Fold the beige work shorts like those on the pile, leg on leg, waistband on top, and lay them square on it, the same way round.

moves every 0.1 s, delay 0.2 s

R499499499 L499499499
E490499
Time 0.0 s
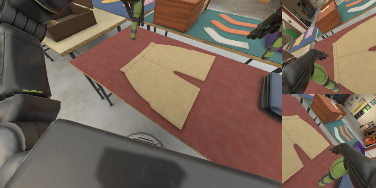C559 R596544322500600499525501597096t515488623i521606624m504606625r487607622l472604602e629534247 L498547355499600500475500403096t515512623i521394624m504394625r487393622l472396602e420527321 E515558

E466498
E432495
E400493
E380491
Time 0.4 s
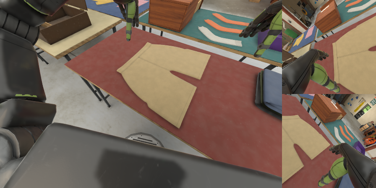C558 R592544326500600499521501598096t515488623i521606624m504606625r487607622l472604602e629534252 L493548354499600500479499402096t515512623i521394624m504394625r487393622l472396602e417527317 E512558

E377491
E391492
E420494
hold
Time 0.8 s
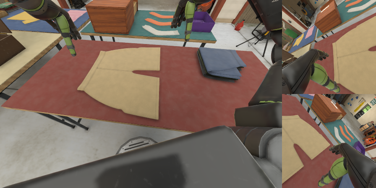C556 R533544358500600499470501595096t515488623i521606624m504606625r487607622l472604602e602535312 L433548333500600499530499405096t515512623i521394624m504394625r487393622l472396602e385528263 E482556

hold
hold
hold
hold
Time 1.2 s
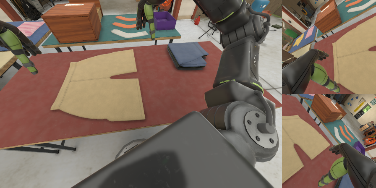C555 R506545362500600499451501587096t515488623i521606624m504606625r487607622l472604602e582535331 L413548316500600499549499413096t515512623i521394624m504394625r487393622l472396602e381528238 E470555

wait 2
B502502499
B507510495
B515523490
B523535485
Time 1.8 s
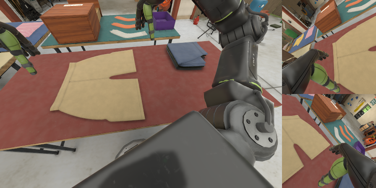C555 R505545362500600499450501587096t515488623i521606624m504606625r487607622l472604602e582535332 L412548316500600499550500413096t515512623i521394624m504394625r487393622l472396602e381528238 E470555

B529543482
B533548480
B534549479
B532547479
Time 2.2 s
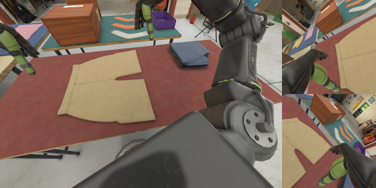C555 R504544361500600500450501587096t515488623i521606624m504606625r487607622l472604602e583535333 L412549316500600499550500413096t515512623i521394624m504394625r487393622l472396602e383529236 E470555

B528542481
B522533485
B515521491
B507509496
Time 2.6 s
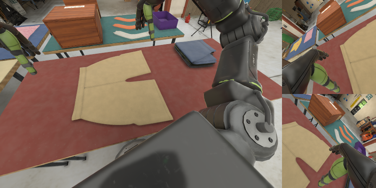C555 R506545362501600499450501587096t515488623i521606624m504606625r487607622l472604602e585535332 L413549316500600499550499413096t515512623i521394624m504394625r487393622l472396602e384528237 E470555

hold
hold
hold
hold
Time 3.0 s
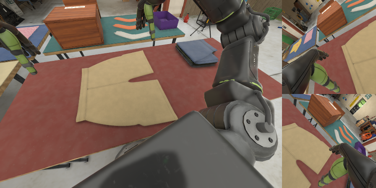C555 R506545362500600499450501587096t515488623i521606624m504606625r487607622l472604602e583535331 L413548316500600499550500413096t515512623i521394624m504394625r487393622l472396602e381528238 E470555

hold
hold
hold
hold
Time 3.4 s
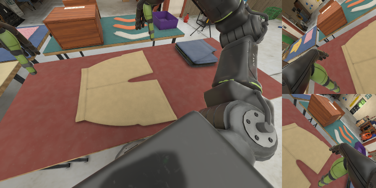C555 R505545362500600499450501587096t515488623i521606624m504606625r487607622l472604602e582535332 L412549316500600499550499413096t515512623i521394624m504394625r487393622l472396602e381528238 E470555

hold
E501500
E515495
E538488
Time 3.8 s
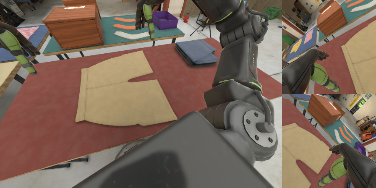C555 R505545362500600499450501587096t515488623i521606624m504606625r487607622l472604602e582535332 L413548316500600499550499413096t515512623i521394624m504394625r487393622l472396602e381528238 E470555

E559482
E562481
E545486
hold
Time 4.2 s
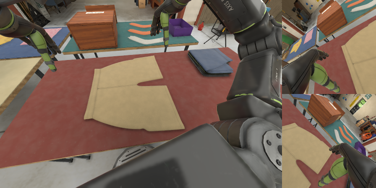C552 R526546359500600499465501594096t515488623i521606624m504606625r487607622l472604602e597536317 L427549328500600499535499406096t515512623i521394624m504394625r487393622l472396602e384529256 E479552

hold
hold
hold
hold
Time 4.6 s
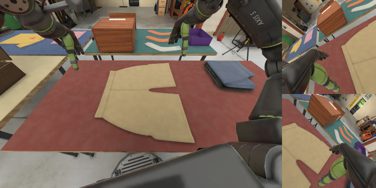C550 R541546354500600499476501597096t515488623i521606624m504606625r487607622l472604602e606537304 L439550336500600499524499403096t515512623i521394624m504394625r487393622l472396602e388530269 E486550

hold
R502503510500501500500t500505501i500495501m500494500r500494500l500496502 L501502510500501500500t500495501i500505501m500506500r500506500l500504502
R505507522t500512501i500488501m500488500r500488500l500491505 L503506521t500489501i500512501m500512500r500512500l500509505
R506511530500502500500t500513501i500486501m500488500r500488500 L505509529500502500500t500487501i500514501m500512500r500512500
R507512532t500513500i500489500m500488500r500488500l501494503 L505509532500502500500t500487500i500511500m500512500r500512500l500506503
R508513534500503500500t500512500i500489500m500488500r500488500l501491503 L504511533501502500500t500488500i500511500m500512500r500512500l501509503
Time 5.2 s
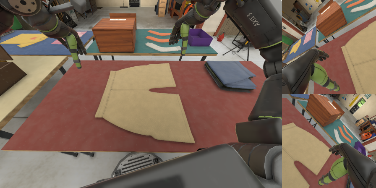C550 R542547358500600499477501597096t515491624i521602625m504603625r488603622l472602604e606538306 L440551339500600499523499403096t515509624i521398625m504397625r488397622l472398604e390531272 E486550

R508514536501503500500t500512500i500489500m500488500r500488500l501490502 L504512534501503500500t500488500i500511500m500512500r500512500l501510502
R507516537501503500500t500506500i500494500r500493500l500492501 L505515535501503500500t500494500i500506500m500507500r500507500l500509501
R508518538501503500500t500512499i500496499m500498499r500495500l500494500 L505516536501503500500t500488500i500504500m500502500r500505500l500506500
R508521538501503500500t500502500i500496500m500496500r500496500l500496500 L505518535501503500500t500498500i500504500m500504500r500504500l500504500e519508516
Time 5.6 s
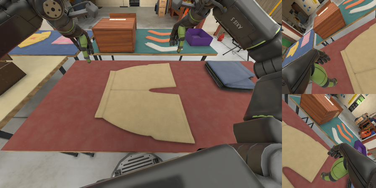C550 R546554374500600499481501598059t515510624i521583626m504584625r488584622l473588609e603540308 L442557355500600499519499402059t515491624i521417626m504416625r488415622l473412609e396533279 E486550

R507522537501503500500i500499500m500499500l500496500 L505520534501503500500t500498500m500504500l500504500e520507515
R506523535501504500500t501514498i500491499m500494500 L504522532501503500500t501487498i500509499m500506499
R506524534501504500500t500501500i500499500m500500501 L504523530501503499500t500500499i500501500m500501500
R506525532501504500500t501511498i500494499m500496499 L504524528501503499500t500502500
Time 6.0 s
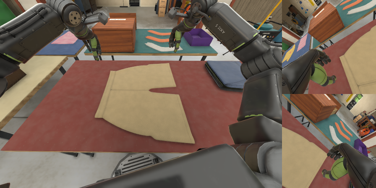C550 R549564391500600499485501599048t515516624i521578625m504579625r488579622l473581609e598543312 L445565370499600499515499401048t515484625i521422626m504421625r488421622l473419609e404537286 E486550

R505526530501503500500t499493501i500503501m500501500 L503525526501503500500
R504527527501503500500m500499500 L503526523501504500500
R504528525501504500500m500501501 L502526520501504500500
R503527522501504499500t500497500i500501500 L502527517501503500500
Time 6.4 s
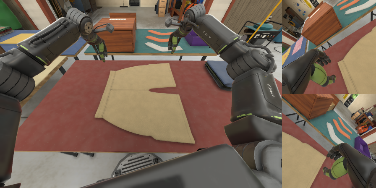C550 R552575405500600499490501600036t516524623i521574625m504576625r488578622l473580609e590547317 L447576383500600499510499401045t515483624i521423626m504422625r488422622l472420609e414542292 E486550

R502527519501503499500 L502527514501502500500
R501526516501503500500 L501526511501503500500
R501526514501503500500 L501526509
R501524512501502500500 L501524507501502500500
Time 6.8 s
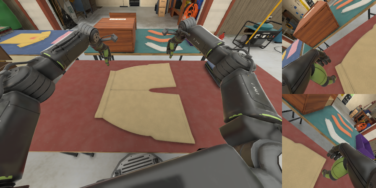C550 R554588415500600499495501600046t515517624i521577626m504577626r488578622l473580609e582550321 L448588391500600499505499400045t515483624i521423626m504422625r488422622l472420609e422548295 E486550

R501522509501502500500 L500522504500502500500
R500519507501502500500 L500520502500502500500
R499516505500502500500 L500517501501502500500
R499509502 L500509500
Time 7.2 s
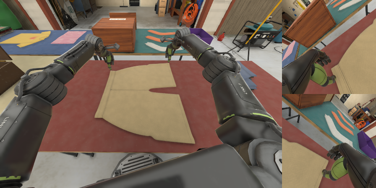C550 R555599421500600500499500600046t515517624i521577626m504578626r488578622l473580609e575555323 L448599395500600500501500400045t515483624i521423626m504422625r488422622l472420609e427554297 E486550

L499502499
hold
hold
hold
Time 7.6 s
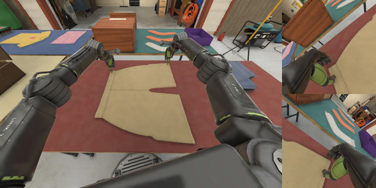C550 R555604423500600500500500600046t515517624i521577626m504578626r488578622l473580609e571556324 L449604396500600500499500400045t515483624i521423626m504422625r488422622l472420609e428556297 E486550

hold
R499497497 L498498497
R498496496
L499498497
L500498497
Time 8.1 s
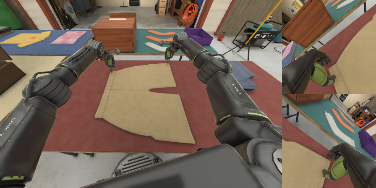C550 R555604423500600500500500600046t515517624i521577626m504577626r488578622l473580609e572556324 L449604396500600500500500400045t515483624i521423626m504422625r488422622l472420609e428556297 E486550

hold
hold
R499502499 L499502499
R499505500 L500505499
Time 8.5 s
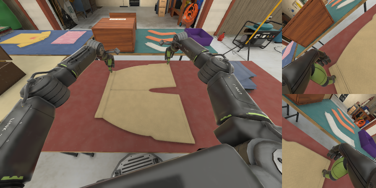C550 R555603422500600500500500600046t515516624i521577626m504578626r488578622l473580609e572556324 L448603395500600500500500400045t515483624i521423626m504422625r488422622l472420609e427556297 E486550

R500507500 L500508499
R500508501 L500509499
R499509501 L499509499
R498509500 L499509499
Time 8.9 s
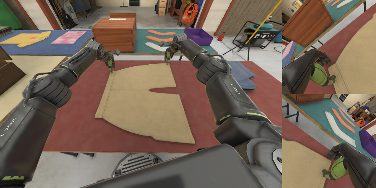C550 R555606423500600500500500600046t515516624i521577626m504577626r488578622l473580609e571557324 L448606396500600500500500400045t515483624i521423626m504422625r488422622l472420609e428557297 E486550

R499507500 L499508499
R499505500 L500506499
R500503499 L500503498
R500500498
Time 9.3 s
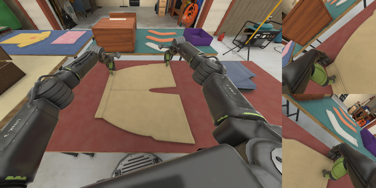C550 R555610424500600500500500600046t515516624i521577626m504578626r488578622l473580609e567559325 L448610396500600500500500400045t515483624i521423626m504422625r488422622l472420609e429560297 E486550

hold
hold
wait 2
R499499498 L499500498
R499501498 L499501498
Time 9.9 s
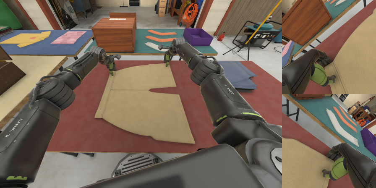C550 R555611424500600500500500600046t515516624i521577626m504578626r488578622l473580609e566559325 L448611396500600500500500400045t515483624i521423626m504422625r488422622l472420609e429560297 E486550

L500502498
R499501497 L500501498
L500500498
Lt500501500
